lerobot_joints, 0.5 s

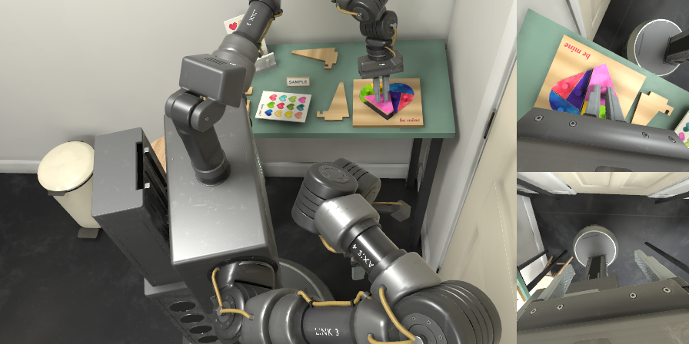R joints 131 27 -69 143 -77 52 -140, 276 -155 258, 0 0 -100, 0 -100 0, 110. L joints 116 57 -122 104 -63 26 47, 494 362 56, -1 -34 -94, -100 3 0, 11. Torso joints 596. Base. Camera 173 -572 1152, -4 57 -82, 98 -14 -15
{"right_j1.pos": 130.9, "right_j2.pos": 27.1, "right_j3.pos": -68.5, "right_j4.pos": 143.0, "right_j5.pos": -77.4, "right_j6.pos": 52.4, "right_j7.pos": -140.3, "right_grip.pos": 100, "left_j1.pos": 116.4, "left_j2.pos": 57.2, "left_j3.pos": -122.1, "left_j4.pos": 103.7, "left_j5.pos": -62.8, "left_j6.pos": 25.9, "left_j7.pos": 46.7, "left_grip.pos": 10, "t1.pos": 596.4, "forward.pos": 0.0, "left.pos": 0.0, "turn_left.pos": 0.0}

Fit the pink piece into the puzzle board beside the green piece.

{"right_j1.pos": 130.9, "right_j2.pos": 27.1, "right_j3.pos": -68.5, "right_j4.pos": 143.1, "right_j5.pos": -77.3, "right_j6.pos": 52.4, "right_j7.pos": -140.3, "right_grip.pos": 100, "left_j1.pos": 114.9, "left_j2.pos": 57.3, "left_j3.pos": -122.1, "left_j4.pos": 103.7, "left_j5.pos": -61.7, "left_j6.pos": 24.7, "left_j7.pos": 46.6, "left_grip.pos": 0, "t1.pos": 596.4, "forward.pos": 0.0, "left.pos": 0.0, "turn_left.pos": 0.0}
